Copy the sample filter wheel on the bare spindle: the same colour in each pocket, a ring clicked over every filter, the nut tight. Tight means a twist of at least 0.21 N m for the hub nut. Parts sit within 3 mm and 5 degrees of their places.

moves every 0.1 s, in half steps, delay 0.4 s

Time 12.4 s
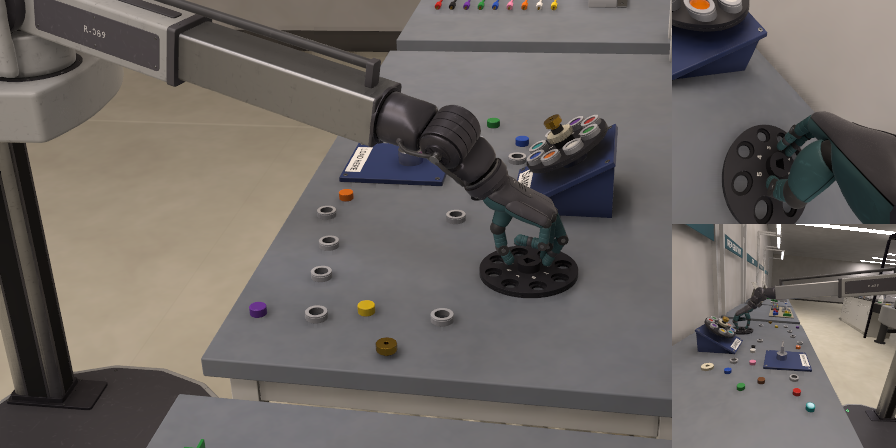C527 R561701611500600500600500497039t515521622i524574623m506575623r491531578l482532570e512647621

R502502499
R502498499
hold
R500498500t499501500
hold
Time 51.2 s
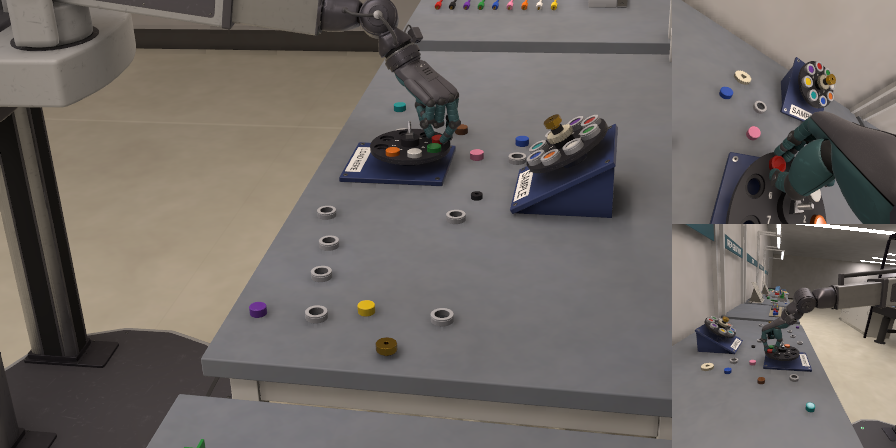C527 R537693715500600500577500436018t515530623i524563623m507564623r492530571l483531563e489639733

R501494502500502500500t500493500i500507500m500507500r500500502l500500502
R498472511t500493499m500505500r500501503
R494454530t500496499l500501504
R486460569t500500499i500501500r499501503l500501504
R480478605500498500500t500501500r499501503l500501502
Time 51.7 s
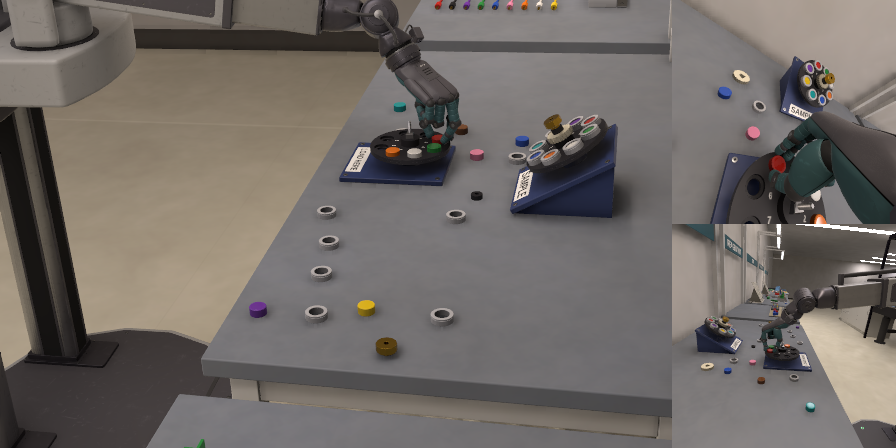C527 R537693715500600500576500435022t515529623i524566623m507566623r492530571l483531564e489639733

R475490626500496500500l500501502
R475496630r500500502l500501502
R474500628501498502500
R475502630501496502500
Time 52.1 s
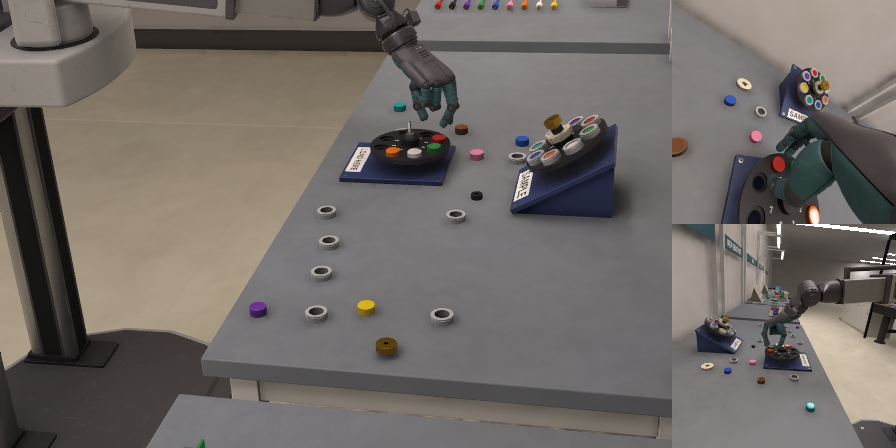C527 R535686722501600500576500435033t515523622i524571623m507571623r492531575l482532567e487633739

R476504628l500500501
R476508623
R478522610503496501500
R484538591l500500501
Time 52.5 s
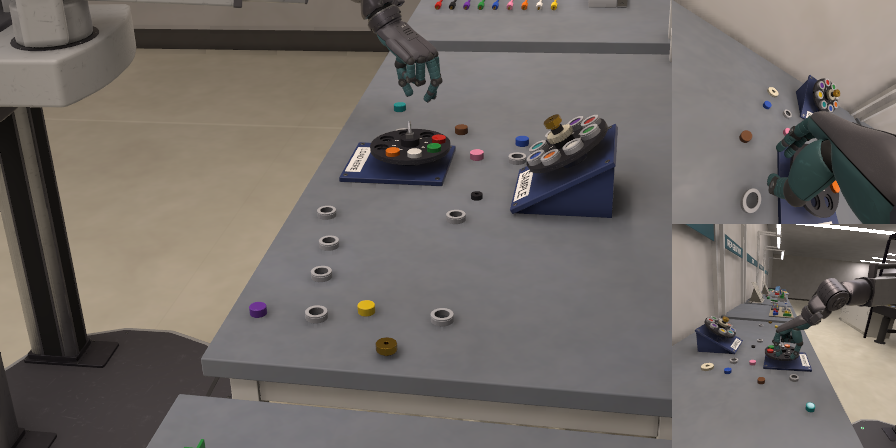C527 R530685750501600500577499436033t515524622i524571623m507571623r491531578l482533569e481632762

R490550561
R493552534
R498532511
hold
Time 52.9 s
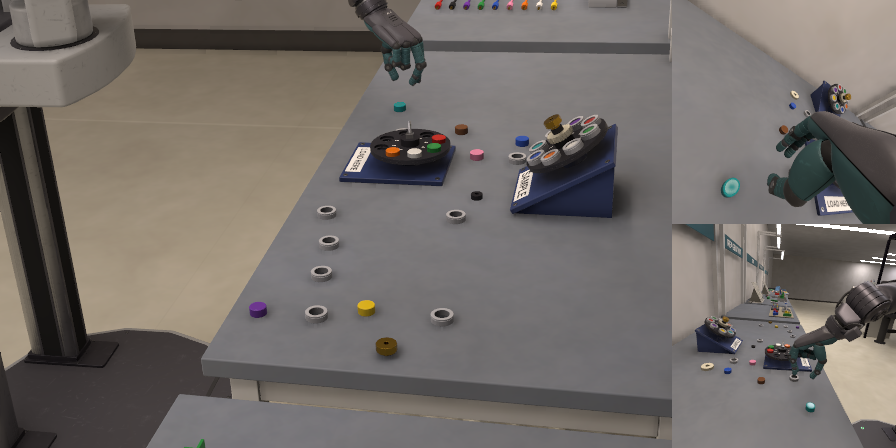C527 R524687776501600499578499438032t515524622i524571623m507571623r491531578l482532570e477634783

R501500497
hold
R501502497
R499512498
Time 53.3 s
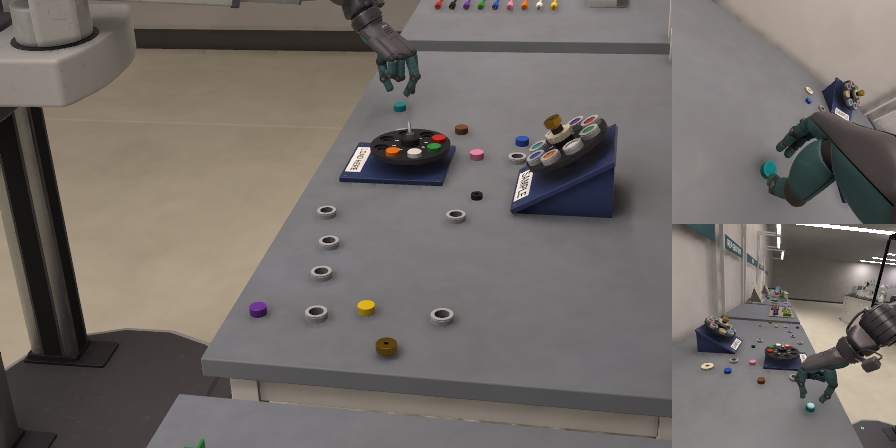C527 R523696785500600500579500439032t515524622i524571623m507571623r491531579l481532570e475642790

R499522496
R499526496
R499526496
R501520497
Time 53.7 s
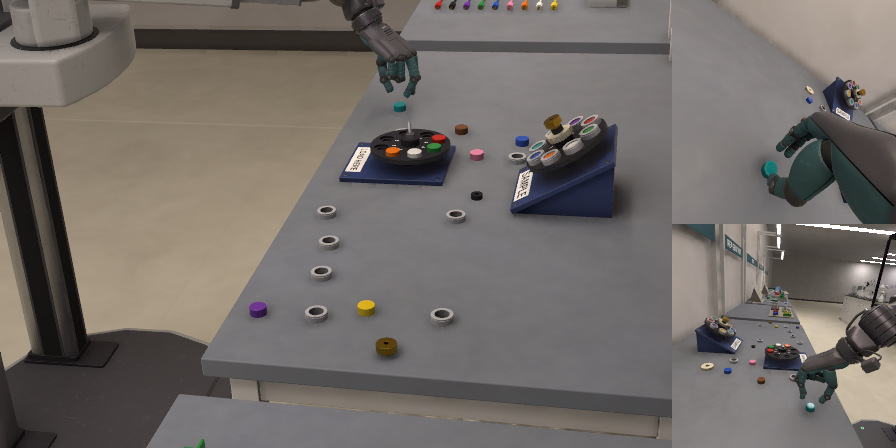C527 R523697785500600500579500439032t515524622i524571623m507571623r491531579l481532570e475642790

R501512497
R501506497
hold
hold
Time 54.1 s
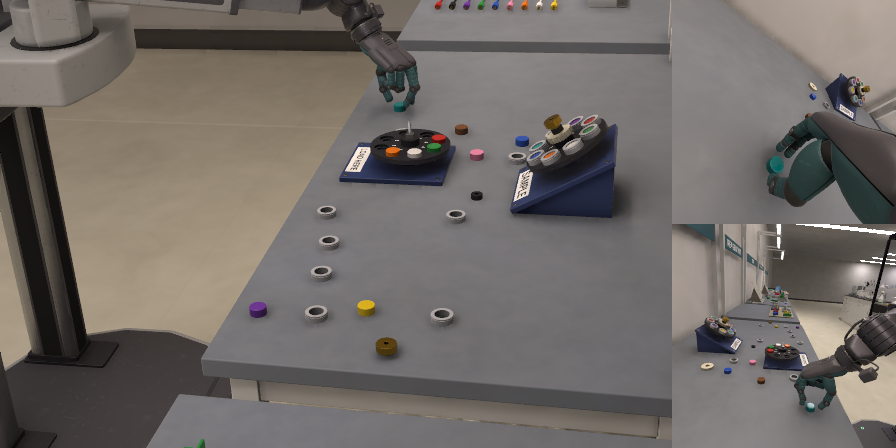C527 R522702785500600500579500439032t515524622i524571623m507571623r491531579l481532570e475646790

hold
Rt500503500i500495500m500497500
Rt500505500i500494500m500495500
Ri500493500m500495500
Rt500504500i500493499m500495500
Rt500504500i500494499m500495500
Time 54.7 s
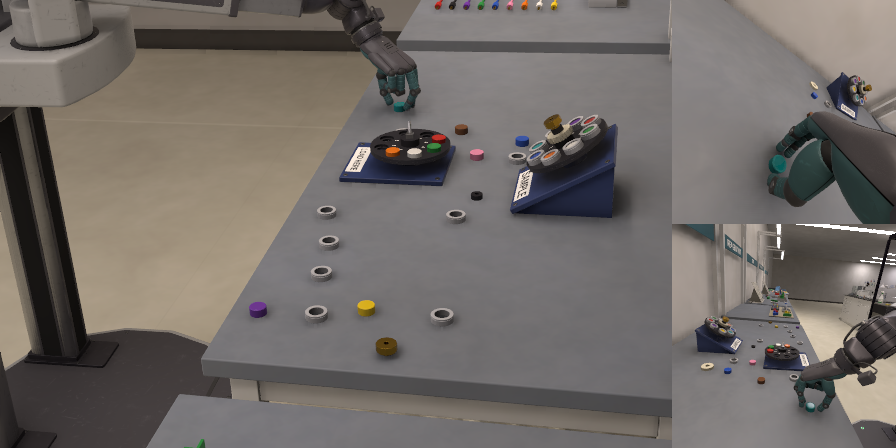C527 R522703785500600500579500439032t515524622i524571623m507571623r491531579l481532570e475647790

Rt500504500i500495499m500495500
Rt500499500i500502500m500495500
Rt500504499i500501500m500499499r500500499l501500500
Rt500506498i499500500r500499496l501499497
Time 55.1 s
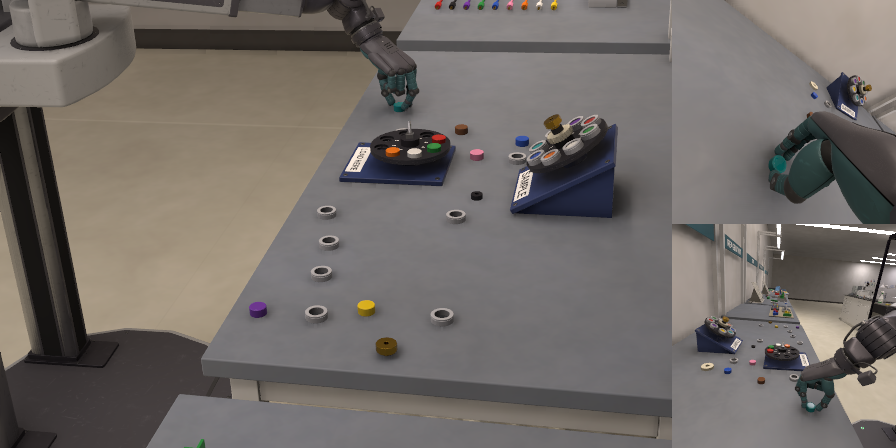C527 R522703785500600500579500439021t515529622i524563623m507566623r491531579l481532570e475647790

Rt500507498i499498500m500499499l501499496
R501484497t500505499m499497499r500499496l501499496
R501454497m499496499r500499496l501500497
R499430479r500499496
